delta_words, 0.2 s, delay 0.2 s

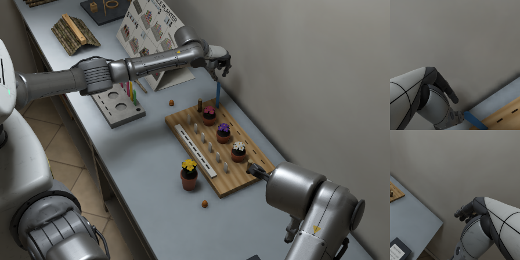R 245 813 520, 0 100 0, 79 0 61, 104, tips 9 -10 133, 25 112 135, 7 113 135, -11 113 131. L 117 1141 1336, 9 99 5, -86 10 -49, 8, tips 16 -33 134, 17 -68 135, 7 -47 81, -11 -43 71. Base. Camera 1327, 2 73 68, 100 -2 0

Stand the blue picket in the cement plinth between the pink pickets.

R right 0 tipaway 0 L left 1 down 1 close 1t500500500i500500500m500500500r500500500 B500500500
